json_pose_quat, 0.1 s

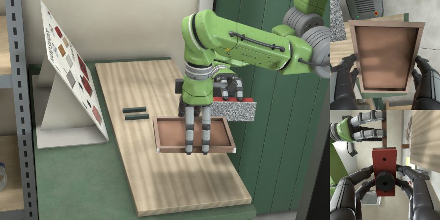R 355 95 159, 17 98 0, 0 0 -100, 39, tips 18 -27 146, 18 28 146, -18 28 146, -18 -27 145. L 489 199 166, 0 0 -100, 15 99 0, 126, tips 19 74 146, 18 -71 147, -18 -71 147, -18 73 146. Base. Camera 849 1221 870, -23 -82 -52, -97 24 6
{"right": {"position": [0.355, 0.095, 0.159], "rotation": [0.705, -0.704, 0.062, -0.061], "gripper": 0.039, "thumb": [0.018, -0.027, 0.146], "index": [0.018, 0.028, 0.146], "middle": [-0.018, 0.028, 0.146], "ring": [-0.018, -0.027, 0.145]}, "left": {"position": [0.489, 0.199, 0.166], "rotation": [0.002, -0.076, -0.997, 0.000], "gripper": 0.126, "thumb": [0.019, 0.074, 0.146], "index": [0.018, -0.071, 0.147], "middle": [-0.018, -0.071, 0.147], "ring": [-0.018, 0.073, 0.146]}, "base": [0.000, 0.000, 0.000]}

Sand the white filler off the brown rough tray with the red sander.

{"right": {"position": [0.361, 0.128, 0.159], "rotation": [0.705, -0.704, 0.062, -0.063], "gripper": 0.024, "thumb": [0.018, 0.007, 0.130], "index": [0.018, -0.020, 0.120], "middle": [-0.018, -0.021, 0.119], "ring": [-0.018, 0.019, 0.120]}, "left": {"rotation": [0.000, -0.084, -0.996, -0.003], "gripper": 0.114, "thumb": [0.019, 0.037, 0.151], "index": [0.017, -0.005, 0.145], "middle": [-0.018, -0.006, 0.145], "ring": [-0.019, 0.000, 0.143]}}
